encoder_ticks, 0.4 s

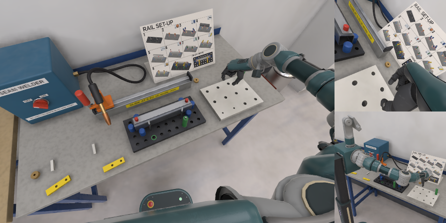R joints 60 63 -74 65 115 -50 -59, 585 -393 126, 0 0 -100, 71 70 0, 22, tips 15 21 124, 15 73 126, 6 44 74, -10 40 66, -21 39 60. Torso joints 846. Base. Head -9 59. Camera 121 -16 701, 50 -7 -86, -15 -99 0
2726,2765,1206,2791,3352,1480,1378,22,15,21,124,15,73,126,6,44,74,-10,40,66,-21,39,60,846,0,0,2048,1950,2723

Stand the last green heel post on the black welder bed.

2764,2752,1156,2723,3313,1564,1544,22,15,21,124,15,72,126,6,44,74,-10,40,66,-22,39,59,847,0,0,2048,1950,2722
